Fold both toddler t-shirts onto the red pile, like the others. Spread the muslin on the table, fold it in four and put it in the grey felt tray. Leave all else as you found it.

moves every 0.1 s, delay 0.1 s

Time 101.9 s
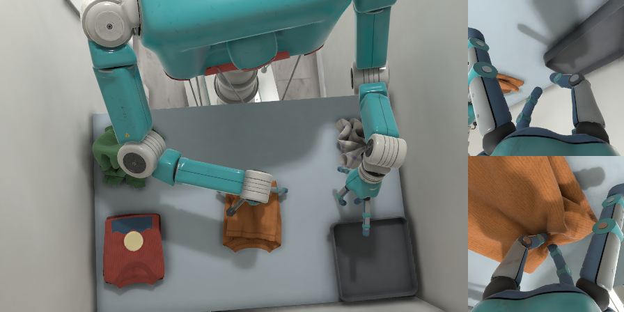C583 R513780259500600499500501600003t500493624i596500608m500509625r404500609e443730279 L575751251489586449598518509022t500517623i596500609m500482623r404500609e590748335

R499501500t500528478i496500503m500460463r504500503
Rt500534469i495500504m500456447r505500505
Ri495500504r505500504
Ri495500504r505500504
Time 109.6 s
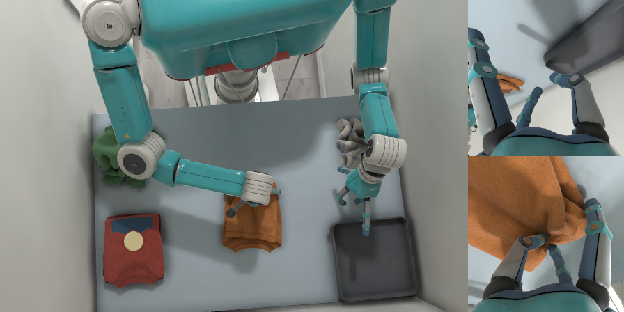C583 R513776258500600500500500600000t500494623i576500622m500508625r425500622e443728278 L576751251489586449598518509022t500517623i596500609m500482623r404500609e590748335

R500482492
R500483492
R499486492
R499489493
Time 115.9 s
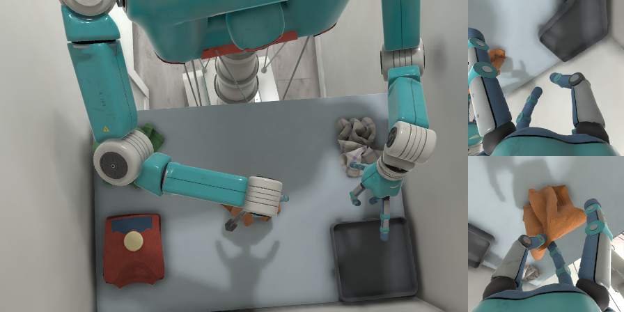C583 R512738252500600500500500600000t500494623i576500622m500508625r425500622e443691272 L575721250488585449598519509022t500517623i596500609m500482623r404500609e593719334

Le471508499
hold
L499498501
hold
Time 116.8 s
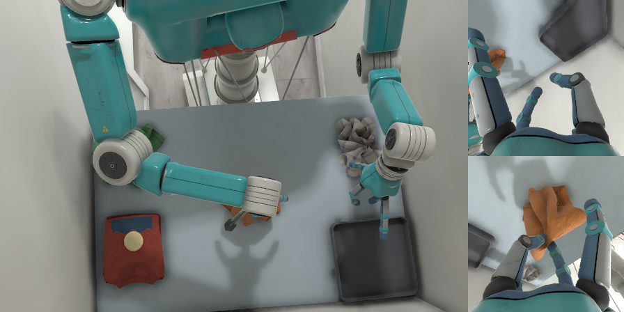C583 R512738253500600500500500600000t500494623i576500622m500508625r425500622e443691272 L575721251489586449598519509022t500517623i596500609m500482623r404500609e585721334

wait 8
R500499501 L500500501
Re500497502 Le497497504
Re500494503 Le497493506
R500499501e500492504 Le498490508
Re500491504 Le499489509
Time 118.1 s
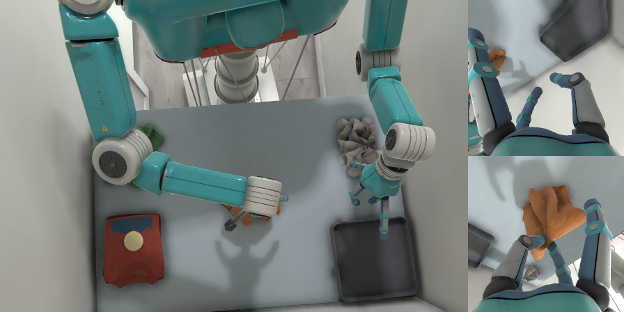C583 R513738253500600500500500600000t500494623i576500622m500508625r425500622e443689273 L575721251489586449598519509022t500517623i596500609m500482623r404500609e585718336

Re501489504 Le498487510
Re501488505 Le498486510
Re501488505 Le498485510
Re501488505 Le499486509
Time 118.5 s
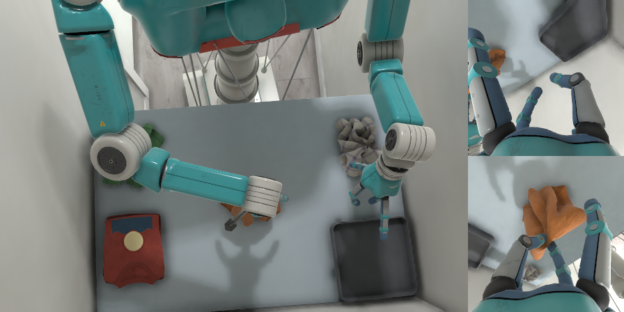C583 R513739253500600500500500600000t500494623i576500622m500508625r425500622e443685275 L575721250489586450598519509022t500517623i596500609m500482623r404500609e584714339

Re501489504 Le499487508
Re501490504 L500499502e499488507
R499498501e501492503 L499498501e499490505
Re500495502 L499498501e499493503
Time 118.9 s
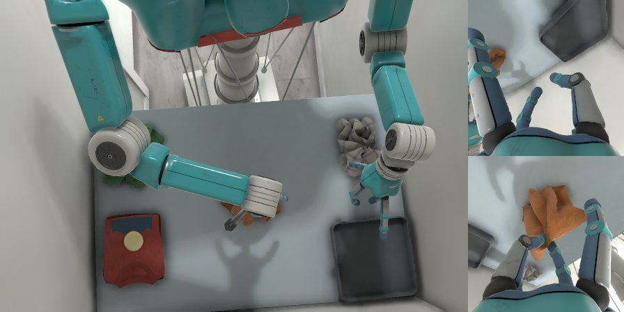C583 R513739253500600500500500600000t500494623i576500622m500508625r425500622e444679277 L575721251489586449598519509022t500517623i596500609m500482623r404500609e584707343

Le499497501
hold
hold
hold
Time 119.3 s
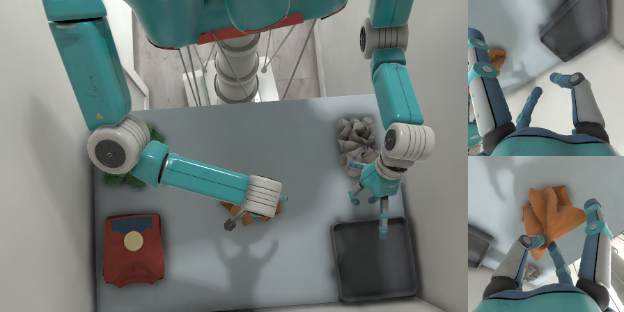C583 R512739253500600500500500600000t500494623i576500622m500508625r425500622e444679277 L575721251489586449598519509022t500517623i596500609m500482623r404500609e583706343

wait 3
Re502506505
R500498501e504515512
Re506520517
Re508520518
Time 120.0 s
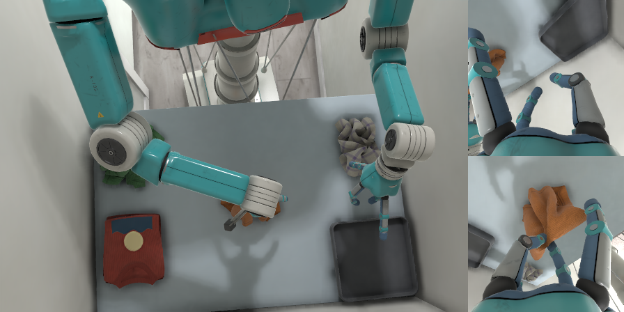C583 R512738253500600500500500600000t500494623i576500622m500508625r425500622e446684282 L575721251489586449598519509022t500517623i596500609m500482623r404500609e583706343

Re509518519
R500499501e511516519
Re508511514
hold
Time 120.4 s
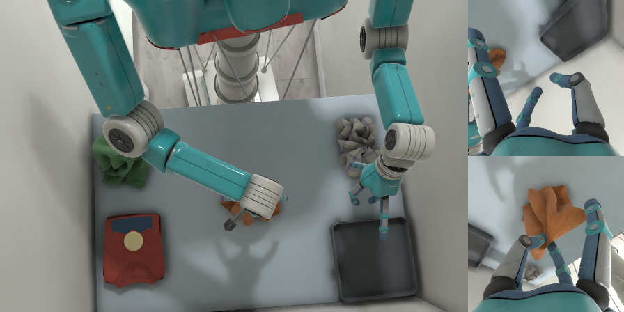C583 R513738253500600500500500600000t500494623i576500622m500508625r425500622e450690289 L575721251489585449598519509022t500517623i596500609m500482623r404500609e583706343

hold
hold
hold
hold
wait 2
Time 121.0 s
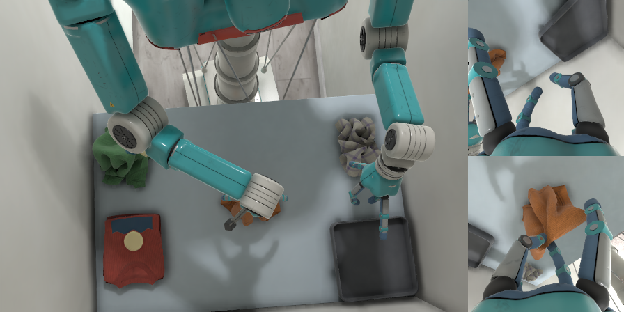C583 R513738252500600500500500600000t500494623i576500622m500508625r425500622e450691289 L575721251489586449598519509022t500517623i596500609m500482623r404500609e583706343

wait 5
R499496496500501500500
R498492490500503500500
R497487482500506500500
R497484476500508500500
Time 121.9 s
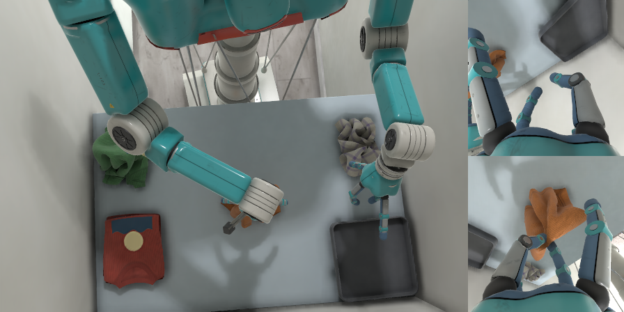C583 R512736248500600500505500600000t500494623i576500622m500508625r425500622e450688287 L575721251489585449598519509022t500517623i596500609m500482623r404500609e583706343

R496483474500509500500
R495483475499510500500
R494486480499512500500
R494490485499515500500
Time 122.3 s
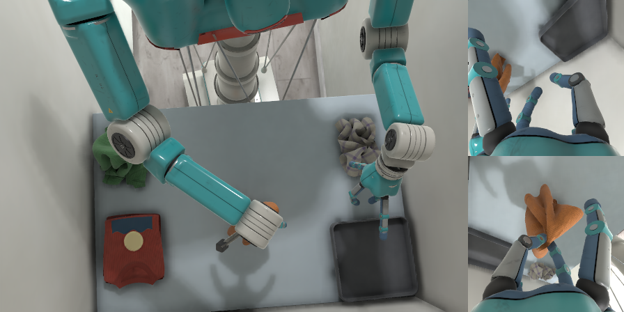C583 R510730238500600499517501598000t500494623i576500622m500508625r425500622e452683283 L575721251489586449598519509022t500517623i596500609m500482623r404500609e583706343

R495492488500516500500
R495493490499517500500
R495493491499517500500
R494494492499517499500
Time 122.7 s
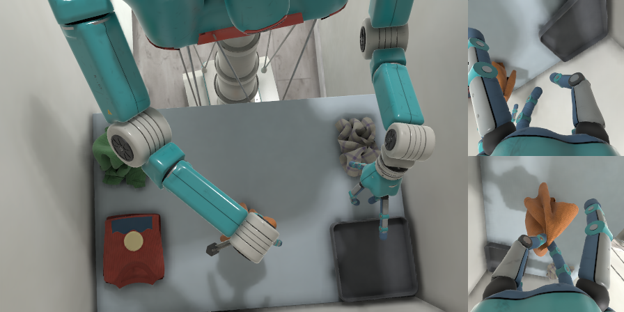C583 R508727232500600499544501590000t500494623i576500622m500508625r425500622e453680281 L575721251489586449598519509022t500517623i596500609m500482623r404500609e583706343

R495494492499517499500
R495495492500517500500
R495495493500517500500
R495495494499517500500
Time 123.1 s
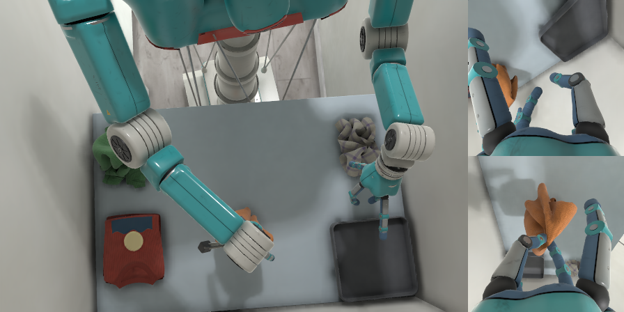C583 R506725229500600499565501576000t500494623i576500622m500508625r425500622e453679280 L575721251489586449598519509022t500517623i596500609m500482623r404500609e583706343

R495495494499517500500
R495495495499517500500
R495495495500517499500
R494496495500517499500
